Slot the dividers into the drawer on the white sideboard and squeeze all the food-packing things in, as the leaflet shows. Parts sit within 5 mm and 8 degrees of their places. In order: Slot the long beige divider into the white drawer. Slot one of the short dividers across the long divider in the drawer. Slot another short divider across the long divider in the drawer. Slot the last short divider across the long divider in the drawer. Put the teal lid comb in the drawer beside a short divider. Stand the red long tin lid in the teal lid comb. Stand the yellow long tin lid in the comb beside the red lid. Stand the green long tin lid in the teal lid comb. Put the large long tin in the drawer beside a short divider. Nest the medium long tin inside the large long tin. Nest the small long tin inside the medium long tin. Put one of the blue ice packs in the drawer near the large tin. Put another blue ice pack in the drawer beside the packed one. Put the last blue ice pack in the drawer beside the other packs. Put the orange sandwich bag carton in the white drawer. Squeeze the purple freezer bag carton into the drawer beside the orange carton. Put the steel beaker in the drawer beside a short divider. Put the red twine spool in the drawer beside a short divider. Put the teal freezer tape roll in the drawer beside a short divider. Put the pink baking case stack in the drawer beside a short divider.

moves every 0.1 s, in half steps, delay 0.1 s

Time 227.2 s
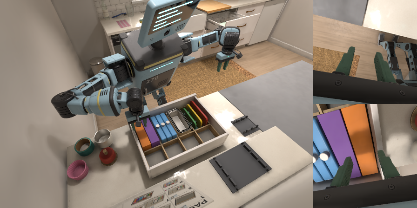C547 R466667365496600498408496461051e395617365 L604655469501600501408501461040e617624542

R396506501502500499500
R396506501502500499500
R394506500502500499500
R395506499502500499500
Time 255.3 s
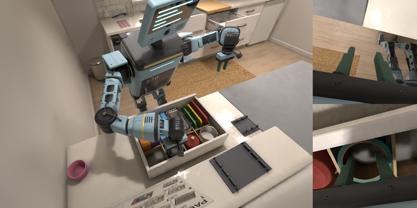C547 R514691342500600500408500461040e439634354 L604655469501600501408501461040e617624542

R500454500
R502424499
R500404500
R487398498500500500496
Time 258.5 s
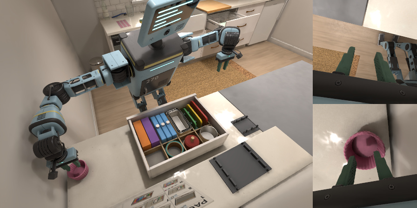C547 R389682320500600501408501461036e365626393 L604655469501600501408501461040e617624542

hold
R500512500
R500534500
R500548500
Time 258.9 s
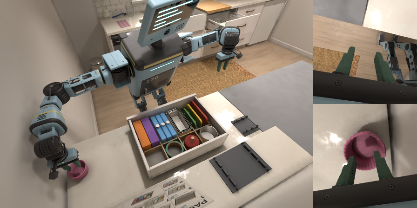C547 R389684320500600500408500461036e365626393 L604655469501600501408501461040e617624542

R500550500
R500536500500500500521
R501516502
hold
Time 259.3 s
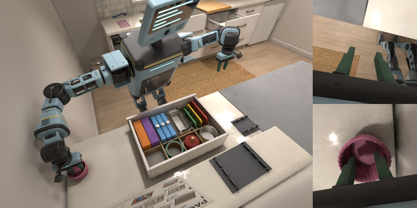C547 R389693320500600501408500461050e366626392 L604655469501600501408501461040e617624542

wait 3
R500500500
hold
R503484501
R507454501
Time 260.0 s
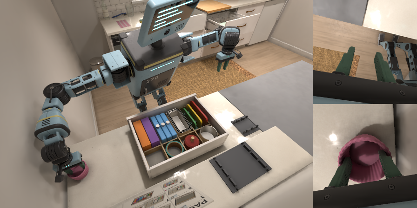C547 R389693320500600501408500461055e366626392 L604655469501600501408501461040e617624542

R533436503
R569442506
R596454510
R604460513
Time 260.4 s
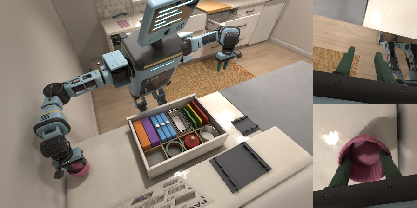C547 R396682321500600500408500461055e366626391 L604655469501600501408501461040e617624542

R607462514
R609462513
R609462513
R609462513
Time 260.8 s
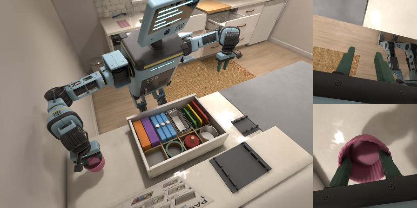C547 R419673324500600500408500461055e372627384 L604655469501600501408501461040e617624542

R606464512e552496448
R606464512
R604462513
R607464514
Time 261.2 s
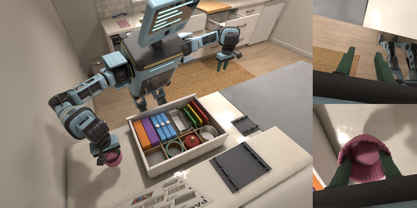C547 R442665326500600500408500461055e383627372 L604655469501600501408501461040e618624542

R606464512
R606464512
R607462514e585480460
R607462514e587462468
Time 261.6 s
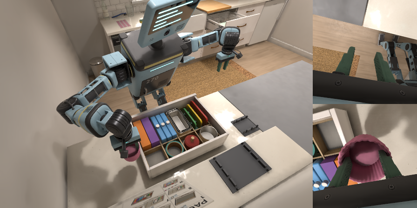C547 R465657329500600501408500461055e400625362 L604655469501600501408501461040e618624542

R600476513e582466475
R586500509
R557536506
R529554503
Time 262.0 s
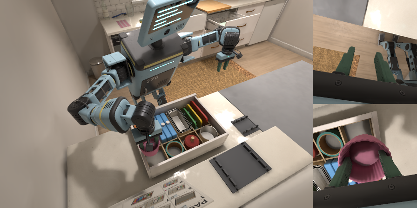C547 R486653331499600501408500461055e417620356 L604655469501600501408501461040e617624542

R509570500
R500574500
R500568500
R500562500
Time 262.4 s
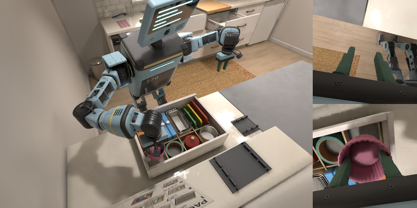C547 R490666332500600500408500461055e419625355 L604655469501600501408501461040e617624542

R498544501
R498520501
hold
hold
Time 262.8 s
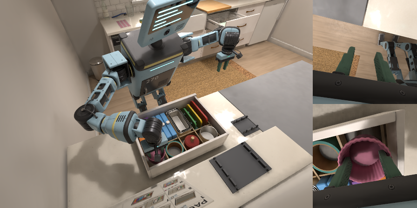C547 R490676332500600500408500461055e418630356 L604655469501600501408501461040e617624542

hold
R500510500
R500522500
R500526500
R500526500
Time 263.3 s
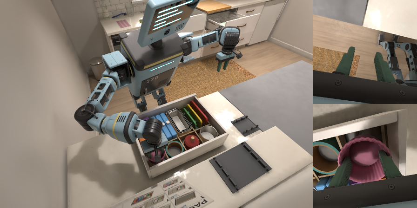C547 R490678332500600500408500461055e418631356 L604655469501600501408501461040e617624542

R500532500
R500538500
R500542500
R502538499
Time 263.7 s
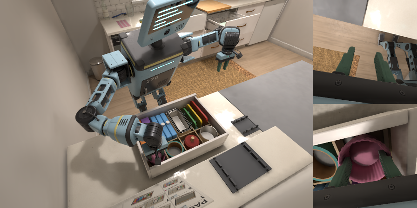C547 R490685332500600500408500461055e418633356 L604655469501600501408501461040e617624542

R500524500
R500508500
hold
hold
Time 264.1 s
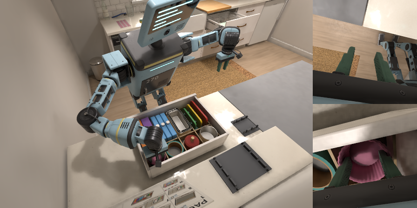C547 R490690331500600500408500461055e418636356 L604655469501600501408501461040e617624542

R500502500500500500490
R500502500500500500490
R500500500499500498490
R500500500499500498497
R500486500
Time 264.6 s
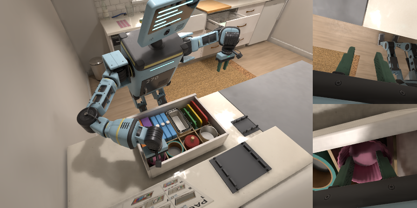C547 R490690332500600500408500461041e418636356 L604655469501600501408501461040e617624542

R500462500e501478497
R500434500
R500418500
R500408500501500502540
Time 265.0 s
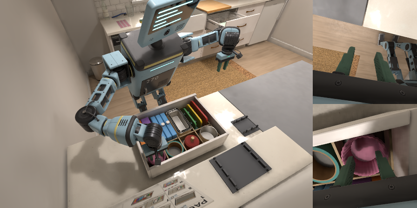C547 R490683331500600500408500461042e417632356 L604655469501600501408501461040e617624542

R500404500501500502540
R500406500500500500540
R500412500500500500540
R500426500e512456501
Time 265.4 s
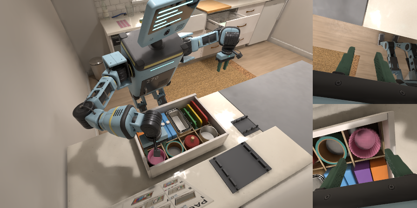C547 R490663332500600500408500461085e419624355 L604655469501600501408501461040e617624542

R500442500e508452502
R500462500e504468503
R500486500e503486501
hold
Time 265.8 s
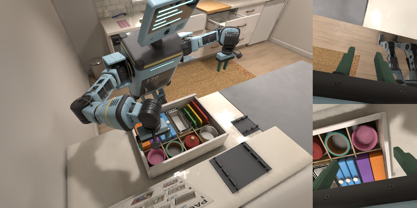C547 R490650332500600500408500461110e420616356 L604655469501600501408501461040e617624542

hold
R500500500
hold
hold
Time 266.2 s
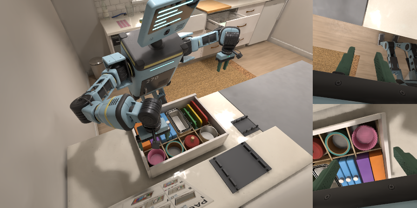C547 R490649332500600500408500461110e420615356 L604655469501600501408501461040e617624542

hold
hold
hold
hold
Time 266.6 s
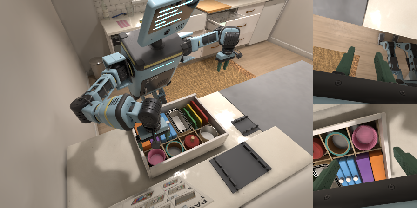C547 R490649332500600500408500461110e420615356 L604655469501600501408501461040e617624542

hold
hold
hold
hold
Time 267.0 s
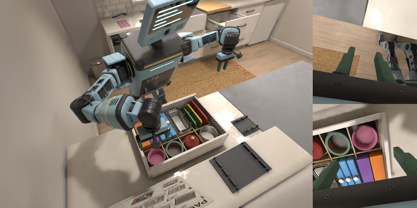C547 R490649332500600500408500461110e420615356 L604655469501600501408501461040e617624542

done
